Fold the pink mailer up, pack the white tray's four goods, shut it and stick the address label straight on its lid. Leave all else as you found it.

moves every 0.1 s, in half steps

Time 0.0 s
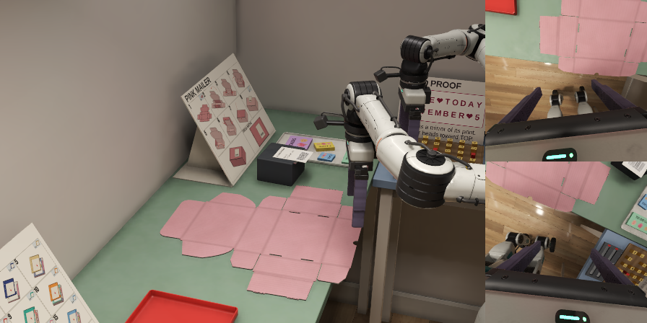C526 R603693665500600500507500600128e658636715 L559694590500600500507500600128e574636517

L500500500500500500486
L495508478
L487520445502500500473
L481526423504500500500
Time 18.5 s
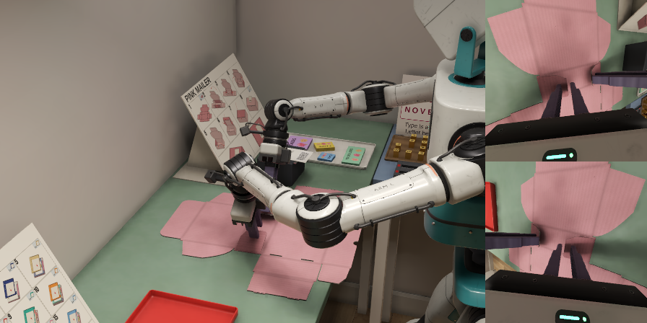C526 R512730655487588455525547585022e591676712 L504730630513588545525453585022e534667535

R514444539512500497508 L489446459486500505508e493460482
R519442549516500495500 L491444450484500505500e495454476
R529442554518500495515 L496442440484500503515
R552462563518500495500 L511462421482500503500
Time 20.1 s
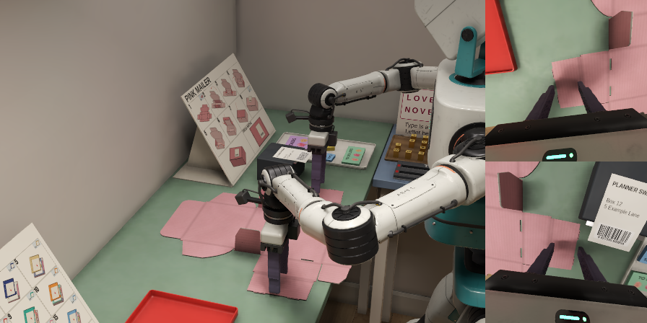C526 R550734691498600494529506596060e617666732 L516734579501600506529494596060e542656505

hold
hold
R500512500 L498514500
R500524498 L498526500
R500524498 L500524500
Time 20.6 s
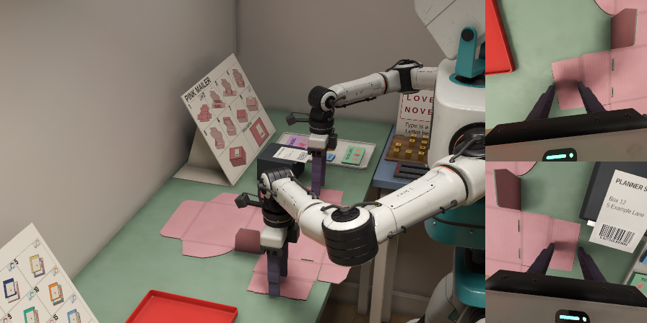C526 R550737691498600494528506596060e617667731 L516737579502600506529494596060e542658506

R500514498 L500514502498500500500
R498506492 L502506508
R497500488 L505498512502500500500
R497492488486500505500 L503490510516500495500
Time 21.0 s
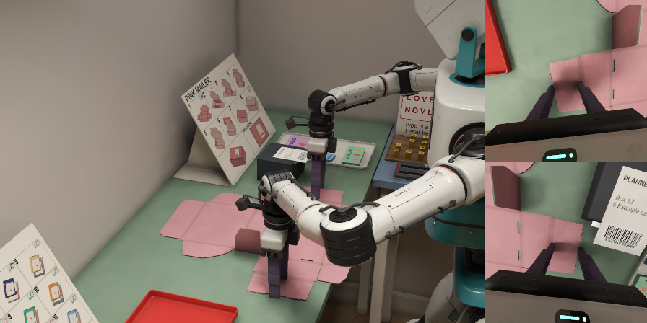C526 R549738690498600495529506596061e616668731 L516738580502600505529494596061e541658507

R500480492470500508500 L502480508529500490500
R500474492465500510500 L502474508535500490500
R497472490463500510500 L503472510537500490500
R495470488461500510500 L503470512537500490500
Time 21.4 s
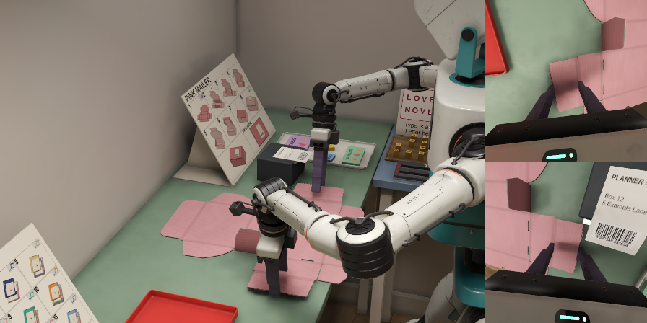C526 R550734690492596472528529592062e626666734 L516734580509596528527471592062e548658497

R495468484461500512500 L505468514537500490500
R495464480463498512500 L505464518539500490500
R494460474463498510500 L507460524537502490500
R490456463470500508500 L510454535528502492500
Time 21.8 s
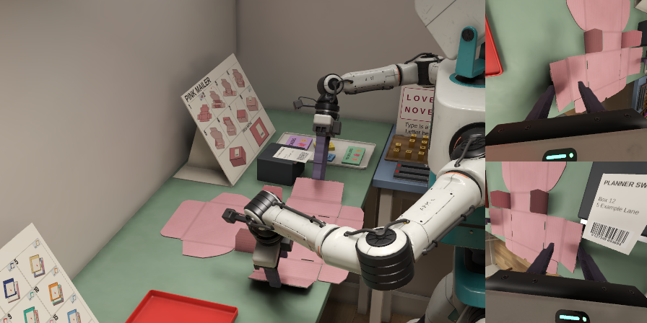C526 R549726689485585449525553581062e633664736 L517726581515585551524447581062e555659490

R487452451482500505500 L513452547518500495500e496494502
R482454437 L518452561512500497500e485490513
R480458431 L520458567
R480466431 L520466569
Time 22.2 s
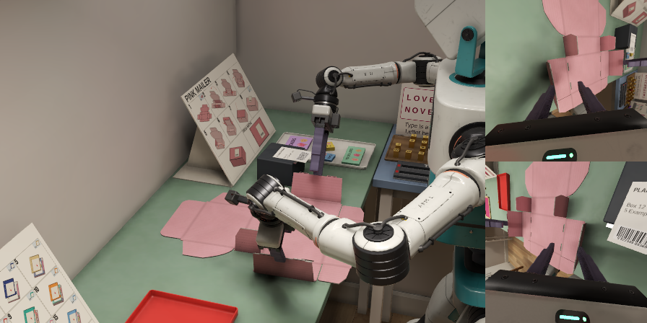C526 R546716678483581444524559578061e629664736 L520715592517580557523441577061e552657493

R485478445 L515478555500500500500
R500500496508500498500 L500500504490500503500
R515518549520500495500 L485520451480500507500
R520526573528500492500 L480526429473500510500
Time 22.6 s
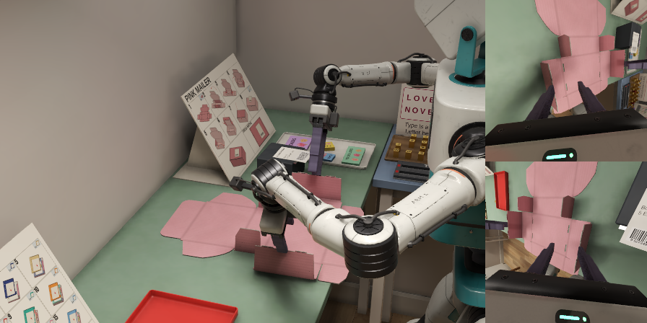C526 R545715677485585450525552581060e626663735 L520715594515585550524447582060e549656495

R520524571531500490500 L480524429466500508500
R520516561535500490500 L484516439464500508500
R523506543533500490500 L497506452467500510500
R544500503526500492500 L536500472474500508500e496482502
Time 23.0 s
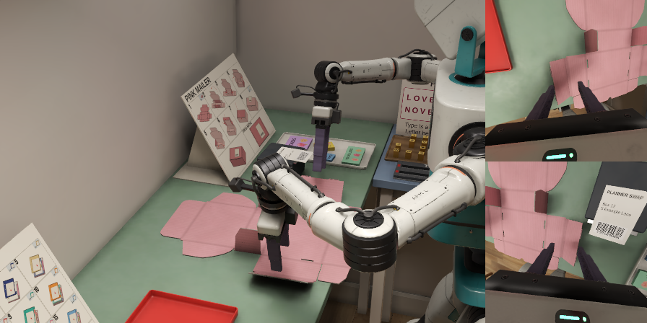C526 R550718689492596472528529592060e625661735 L518718580508596527527471592060e548653496

R572498468518500495500 L577498489482500505500e506486492
R585498451514500497500 L596498496486500505500e508494492
R579504445512500497500 L594504504488500503500e498496502
R553528443512500495500 L577528521488500501500
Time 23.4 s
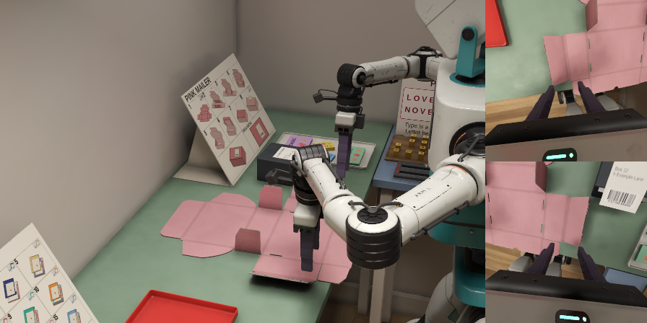C526 R567718680494599484529517594060e630659737 L536718579504599516528483595060e549651495

R524554440512498493500 L554552539488502501500
R502570440512498495500 L535570550488502503500
R493570444512500495500e432548466 L525570551488500503500
R494542466e457526477 L514542531
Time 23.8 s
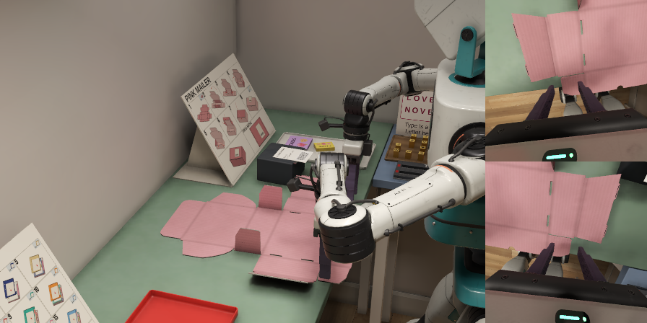C526 R569732667498600494529507596060e616669731 L546732589502600506529493596060e540658510

R497514490502500500500 L503514510498500500500
hold
hold
R500512498 L500512500
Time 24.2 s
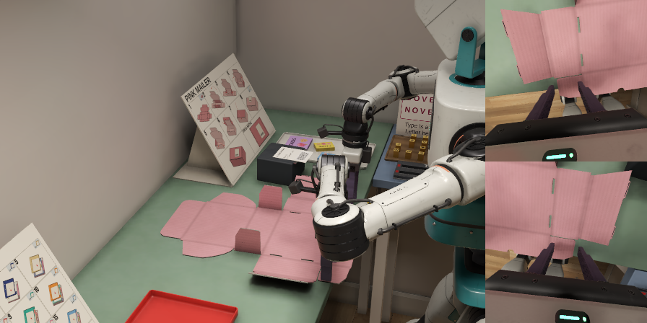C526 R569734666498600495529506596060e614670730 L546734590502600505529494596060e539659512

R502524496 L504524502
R502522496 L504522502
R500514496 L500514502
R497506490 L501506510
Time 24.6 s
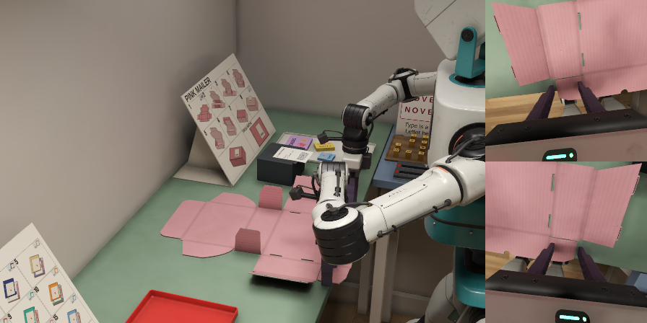C526 R569738665498600494529506596060e615672729 L546738590502600505529494596060e539661512

R495498484498500500500 L505498518502500500500
R495488486486500503500 L505488514514500495500
R498476494472500508500 L502476506528500492500
R500468492467500510500 L504468506534500492500
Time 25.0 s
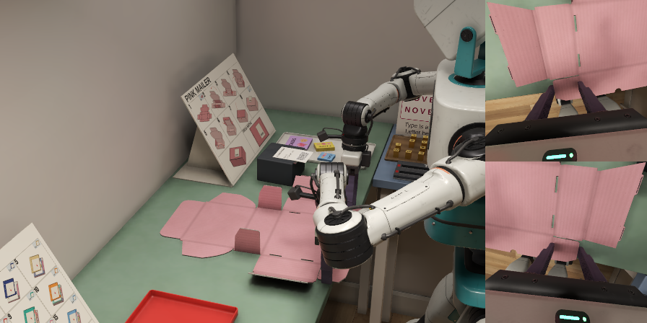C526 R568736663496599485529515595061e619671731 L547736592505599514528485595061e542661507

R500466492465500510500 L504464508535500490500
R497462488465500510500 L503462510533502490500
R497460482469500510500 L505460516532502492500
R492462474480500507500 L508462526520500495500
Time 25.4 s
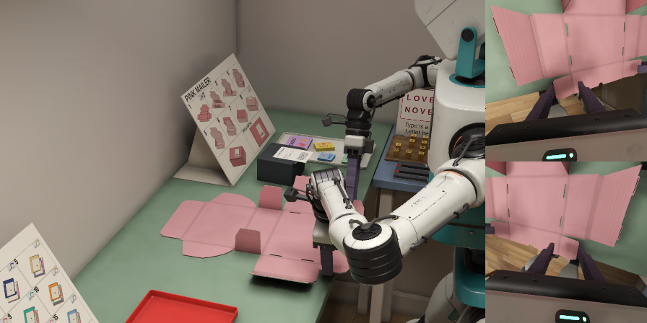C526 R568728662489592463527539588061e633664736 L547728593511592537527461588061e551659494

R490470465492498502487 L510470535508500498487e487490511
R487478453 L513478545
R485488445496500502473 L515488553506500498473
R482502439 L518502559
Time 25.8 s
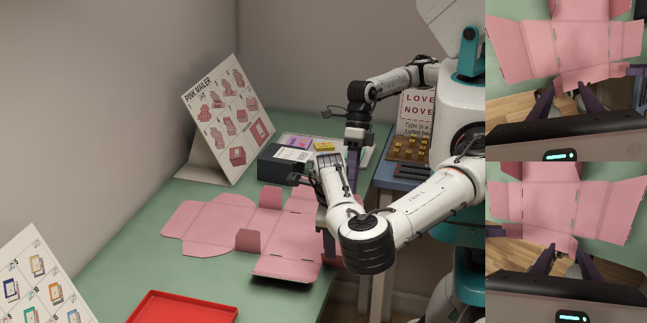C526 R566720656488592463527539588044e626665735 L549720600511592538526460588061e546656499

R482522439492498500478 L518520561506502498461
R485542451492498500500 L518542561508502496500
R487550459492500500500 L515562555510500495500
R487538459490500503500 L513558543514500495500
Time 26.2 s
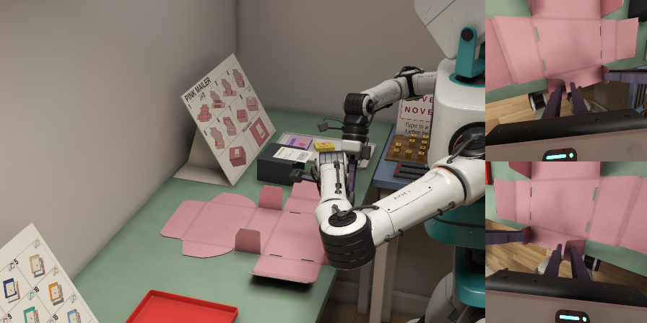C526 R563727644488590458526544586022e618672730 L553726611513591540526458587022e541662509

R490538465488500505500 L512542533516500497500
R493540476490500505500 L507540524512500499500
R497536488494500502500 L503536514506500500500
R498522494 L500522506
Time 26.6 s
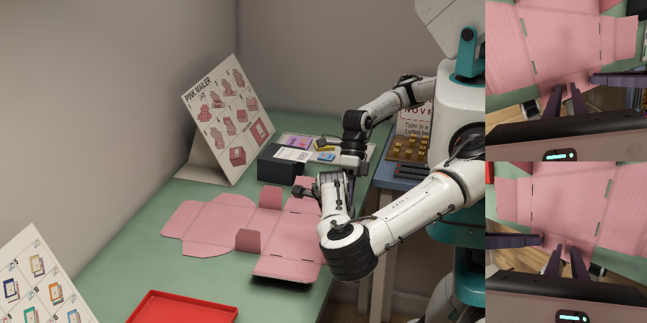C526 R561734639486587452525550583022e619677728 L554734616514587547525451583022e543668510

R500512496 L500512502
R500492502502500498500 L500492498498500500500
R505470512506500498504 L497468488494500500504e492476498
R508452528510500497500 L492450472490500503500e492460492
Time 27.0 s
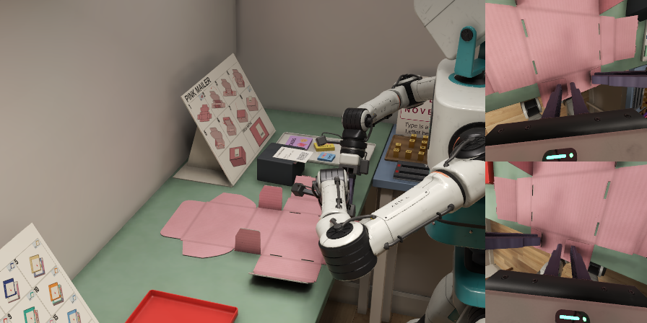C526 R561731640486588454525548584022e618676729 L554731615514588546526452584022e542666510

R510446539514500497508 L488446461486500503508
R507444552516500495500 L479444453484500503500
R505440554516500495500 L475444451484500507506
R504446534 L482466461485498515500
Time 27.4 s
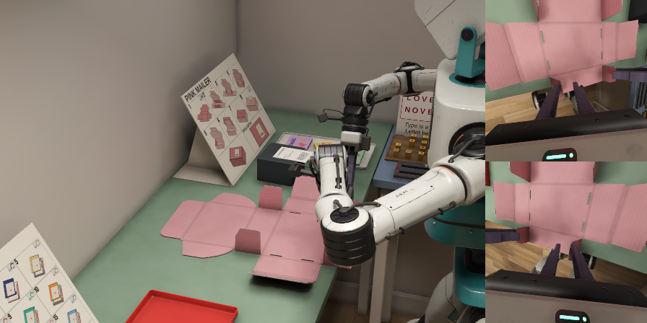C526 R563719650489593464527537589030e618668732 L550719606510593536527463589036e542657506

R501458512502502498505 L492490472487496525500
R492476504500516500500 L497504478488496529500
R484490503500530500504 L497510482488496529500
R484496503500536502500 L501524490488494529500
